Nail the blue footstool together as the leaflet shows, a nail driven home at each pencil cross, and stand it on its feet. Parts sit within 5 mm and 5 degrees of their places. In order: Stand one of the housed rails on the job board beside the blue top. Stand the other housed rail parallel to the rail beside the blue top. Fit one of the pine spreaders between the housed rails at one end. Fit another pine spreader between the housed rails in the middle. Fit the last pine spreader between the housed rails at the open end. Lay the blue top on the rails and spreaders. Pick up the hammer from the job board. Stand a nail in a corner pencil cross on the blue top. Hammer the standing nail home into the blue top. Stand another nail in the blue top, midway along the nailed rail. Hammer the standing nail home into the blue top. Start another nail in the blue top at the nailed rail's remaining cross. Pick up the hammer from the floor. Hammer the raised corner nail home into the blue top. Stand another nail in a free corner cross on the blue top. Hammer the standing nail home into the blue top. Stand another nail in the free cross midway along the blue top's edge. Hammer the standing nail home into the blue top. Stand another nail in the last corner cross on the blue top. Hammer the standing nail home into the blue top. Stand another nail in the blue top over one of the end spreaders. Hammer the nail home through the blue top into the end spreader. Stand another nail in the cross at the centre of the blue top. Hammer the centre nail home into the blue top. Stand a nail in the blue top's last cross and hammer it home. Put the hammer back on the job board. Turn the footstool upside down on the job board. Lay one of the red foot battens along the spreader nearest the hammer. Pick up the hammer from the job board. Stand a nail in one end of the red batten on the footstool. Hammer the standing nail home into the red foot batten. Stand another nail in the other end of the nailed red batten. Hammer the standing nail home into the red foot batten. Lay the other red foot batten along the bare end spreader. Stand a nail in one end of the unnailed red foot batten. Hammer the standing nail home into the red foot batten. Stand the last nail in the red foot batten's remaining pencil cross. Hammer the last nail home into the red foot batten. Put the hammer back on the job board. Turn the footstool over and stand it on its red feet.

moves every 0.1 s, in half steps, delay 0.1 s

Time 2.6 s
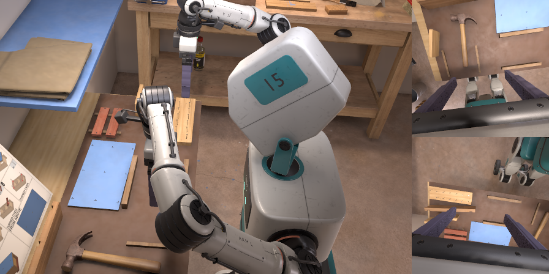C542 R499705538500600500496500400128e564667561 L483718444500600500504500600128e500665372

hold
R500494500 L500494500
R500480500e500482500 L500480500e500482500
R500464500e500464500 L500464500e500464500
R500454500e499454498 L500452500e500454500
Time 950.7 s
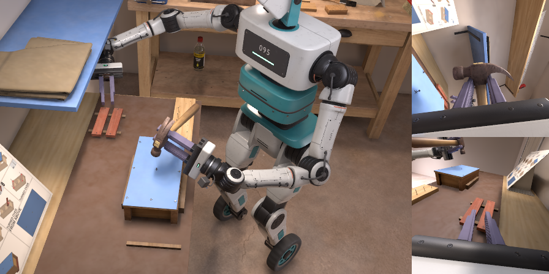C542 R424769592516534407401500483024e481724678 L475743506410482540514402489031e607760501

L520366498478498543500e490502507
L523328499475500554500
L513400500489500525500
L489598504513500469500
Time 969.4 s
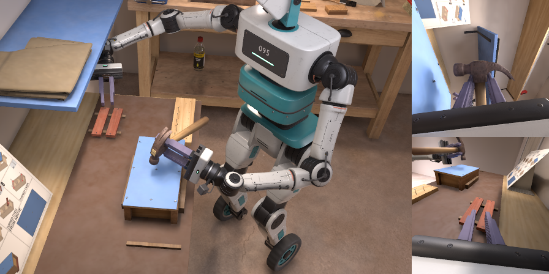C542 R423770592516534407401500483024e481724678 L477728506414469541530405490030e605760502

L484632503517500461500
L470728499530500430500e517496488
L496546499507500487500e506500498
L522364497475498541500e497498497
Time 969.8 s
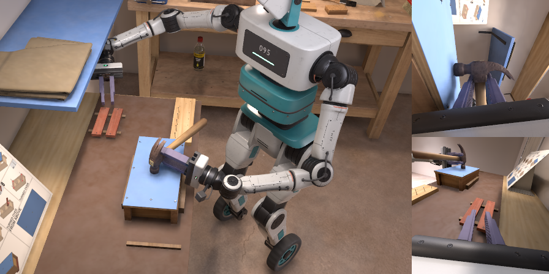C542 R424769592516534407401500483024e481724678 L475748506409485539509402482030e608760501

L519368500469502522500e513466454
L509482510471502463500e539408391
L507544502484498455500e537420417
L505520494e515464468
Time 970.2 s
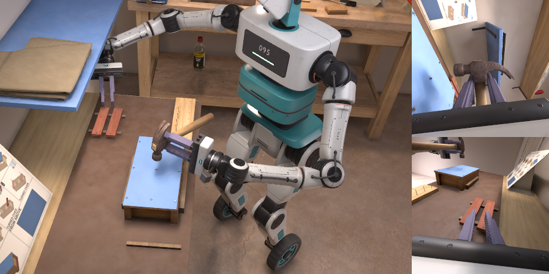C542 R424769592516534407401500483024e481724678 L477737507409499541501400499030e613747487

Le504492492
hold
L502492499496498501500
L516466499466498517500
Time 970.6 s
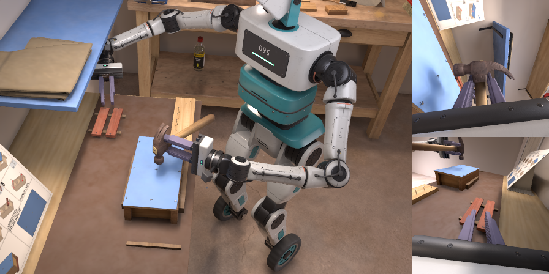C542 R423769592516534407401500483024e481724678 L477737507409500541500400501030e613746486

L535432499424498537500
L539424498402498548500
L531438499398498549500
L523454499400498549500
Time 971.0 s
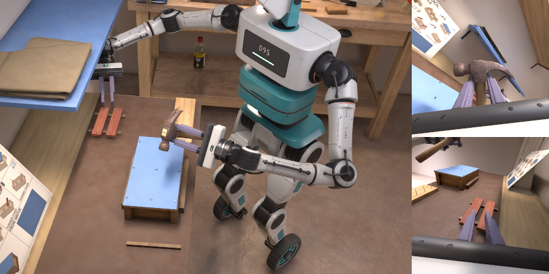C542 R424769592516534407401500483024e481724678 L485723506409498540529427562030e618746485

L519460500402500548500e502508506
L513472502435500533500
L504488501475498514511
L500498500
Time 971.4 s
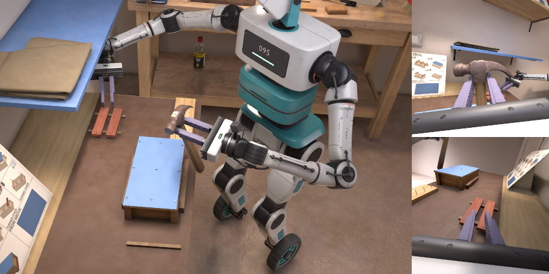C542 R423769592516534407401500483024e481724678 L488718506409496541541473587030e619747486

hold
hold
hold
hold
hold
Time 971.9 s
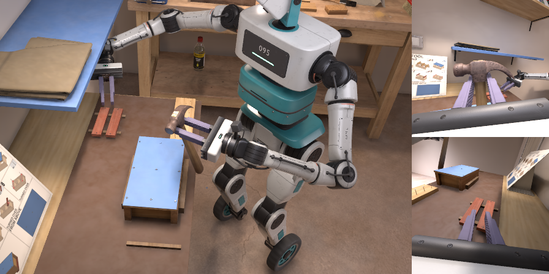C542 R423769592516534407401500483024e481724678 L487718506409496541541473587030e619747487

hold
L500494500500500500460
L500496500500500500460
L501496502499500503460
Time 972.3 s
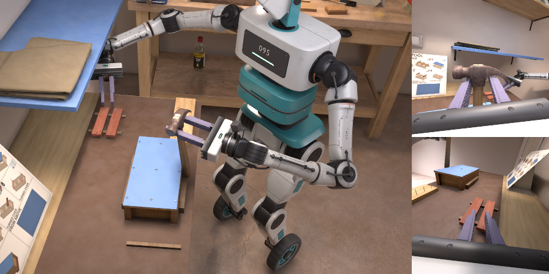C542 R423769592516534407401500483024e481724678 L487718506409497541541472587042e619747486

hold
L501498502500500500461
hold
L500498500502502499500
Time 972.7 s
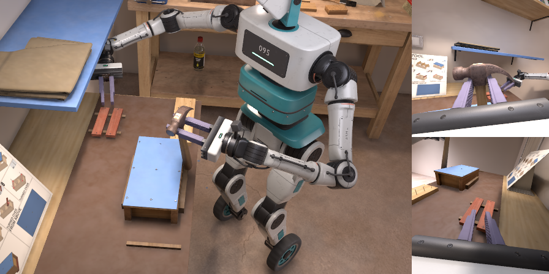C542 R423769592516534407401500483024e481724678 L487718506409496541540473587032e619747486

L494510500535502485500
L485524500576502463500
L479538500596502453500e497486490
L477544501600502451500
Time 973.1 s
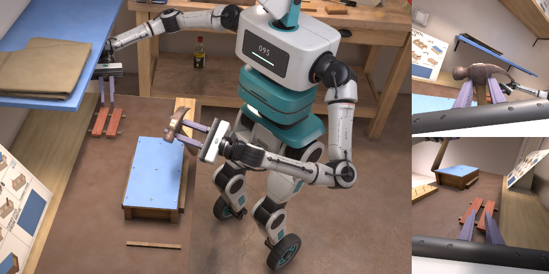C542 R423769592516534407401500483024e481724678 L485723506409497541530428562032e618746485

L469560501601502449500
L461572504598502452500
L470554503566500469500
L488522502525500488500
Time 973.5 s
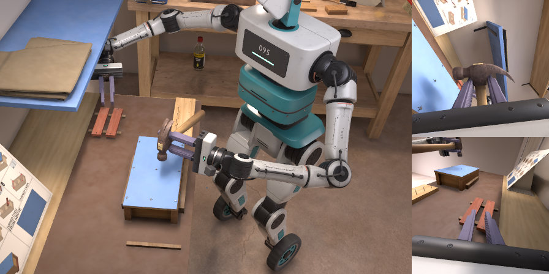C542 R423770592516534407401500483024e481724678 L477737507409499541501400502032e613748487

L500500500503500497500
hold
hold
hold
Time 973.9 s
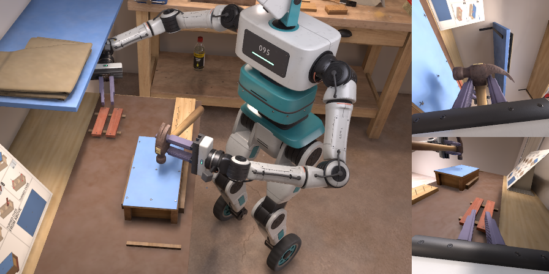C542 R423769592516534407401500483024e481724678 L477737507409500541500400500032e613747487

hold
L499456503501502529500
L496422501500504552500
L497442499500500540500
L496502499504498507500
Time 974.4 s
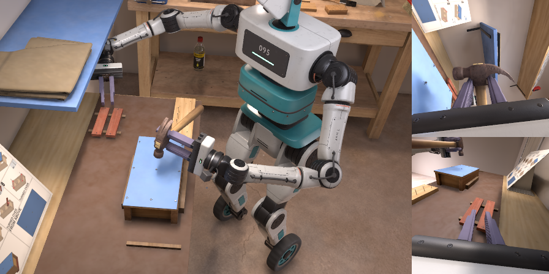C542 R423769592516534407401500483024e481724678 L477727507412479543523403500032e607756497

L480644502520500456500e511494488
L471732503530500428500e504484480
L497550497506500486500e505498496
L525356498477498545500e504504505
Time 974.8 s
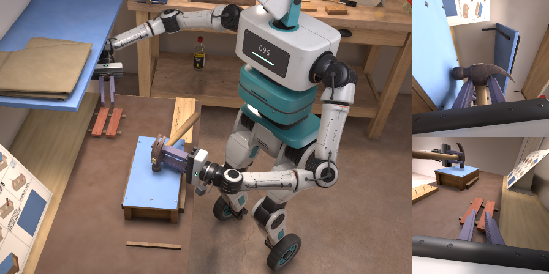C542 R424769592516534407401500483024e481724678 L473748507409494541501401488032e608755496

L523330495479500553500e495510510
L511438503492500515500e496498499
L484634503519500460500e509498495
L469730501531500431500e501490489
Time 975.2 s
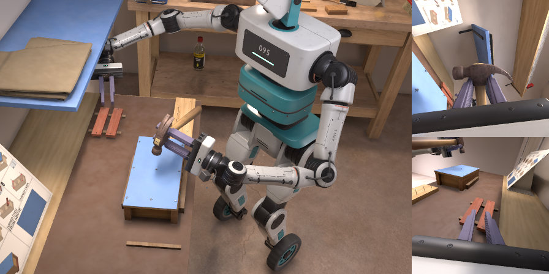C542 R424769592516534407401500483024e481724678 L476732507411482542519402498032e609756496

L496548499507500487500
L524356497477498545500
L522330495479500553500e493510511
L509438501492500515500e496494495
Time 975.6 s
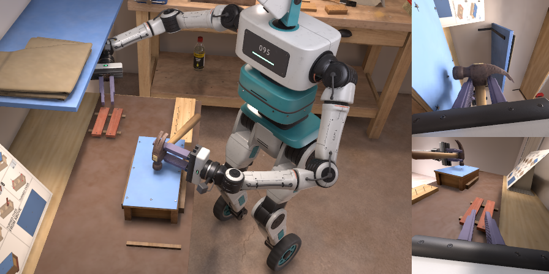C542 R423770591516534407401500483024e481724678 L476730506411480542521402498032e607756497

L484632503517500461500e510496493
L471730503531500431500e503490489
L496548499507500487500e502500499
L524356497477498545500e502506508
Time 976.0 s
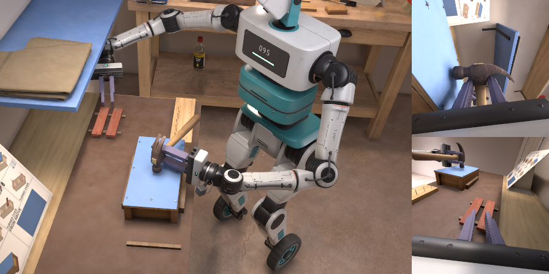C542 R424769592516534407401500483024e481724678 L473748507409494541501401488031e608755496

L523328495478500551500
L511438501492500515500
L482636504516500459500
L469730501530500430500e500490487
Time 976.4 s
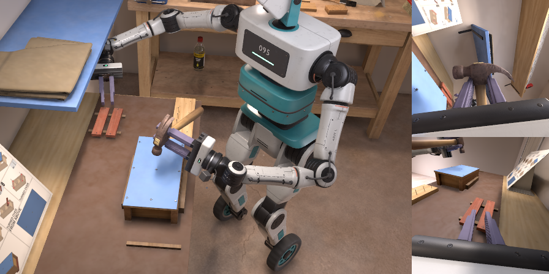C542 R424769592516534407401500483024e481724678 L476732507411482542519402498031e608756496

L496546499507500487500e503498497
L525356498477498545500e502506506
L522328495479500553500e493508511
L509436503493502517500e495496497
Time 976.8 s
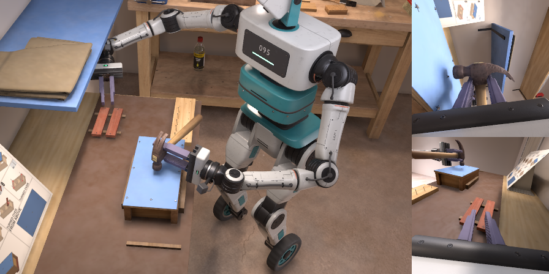C542 R423770591516534407401500483024e481724678 L476731506411480542521402498031e608756496

L484634503517500461500e509498495
L471732501530500430500e503492491
L496546499507500487500e503500501
L525362498475498541500e506502500
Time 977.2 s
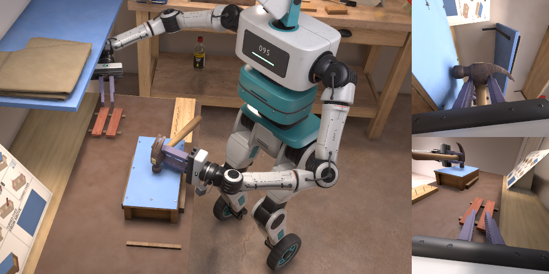C542 R424769592516534407401500483024e481724678 L473748507409495541500401488031e608755496

L524368497479500526500
L518482503490500474500
L510540499499498469500
hold
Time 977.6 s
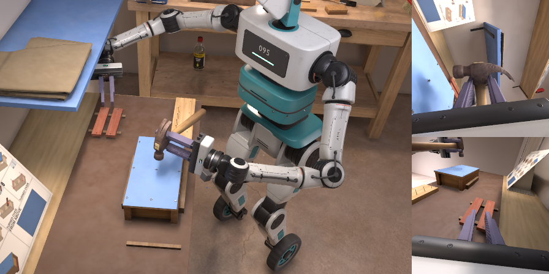C542 R424769592516534407401500483024e481724678 L478736507409498541502400500030e613747487

hold
hold
L495456504503502530500
L493422504509504556500
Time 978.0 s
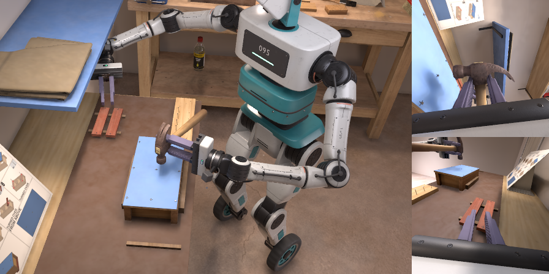C542 R423769592516534407401500483024e481724678 L478736507409497542503400500031e611751490

L499442503510500543500
L497500499507498508500
L482642502520500456500e514496491
L471732503530500428500e511488482
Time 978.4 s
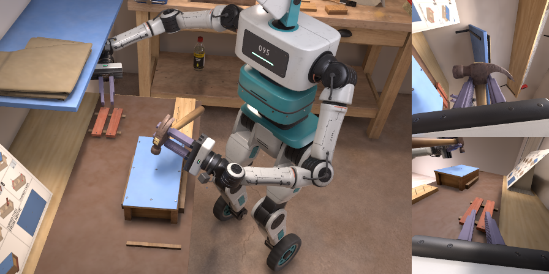C542 R424769592516534407401500483024e481724678 L476731507412477542521403492031e608757498

L496550499507500487500e506500498
L522358497477498545500e496504508
L522330495479500553500e488506510
L509438503492500515500
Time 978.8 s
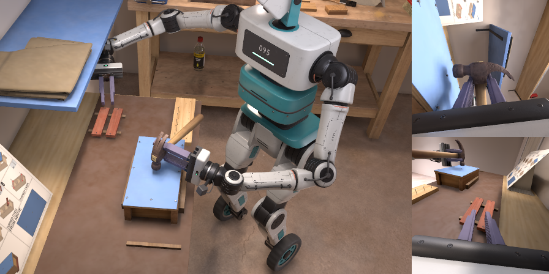C542 R423770591516534407401500483024e481724678 L476730507412476541524403493030e607758499

L484634503516500459500
L471730503530500430500e509492489
L496548499507500487500e504500499
L524358497477498547500e496506508
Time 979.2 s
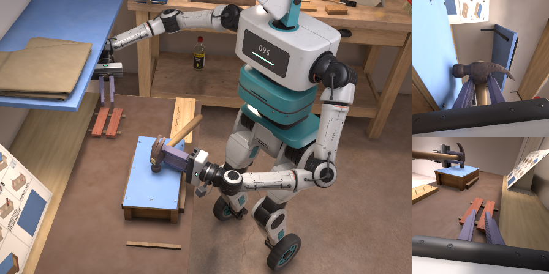C542 R424769592516534407401500483024e481724678 L473748508409491540502401484031e608757498

L521330493480500555500e487508512
L509436501493500517500
L484632503516500459500
L471730503530500430500e509492489
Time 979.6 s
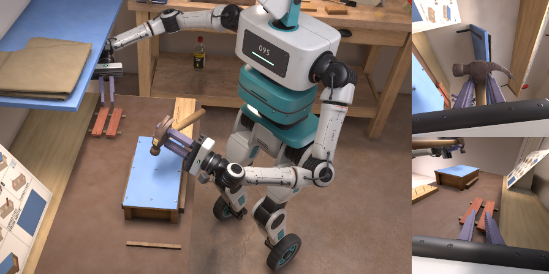C542 R424769592516534407401500483024e481724678 L476732508412478542521403493030e608757498

L496548499507500487500e504500499
L522358497477498545500e497506505
L521330493480500555500e487508512
L511436501493500517500
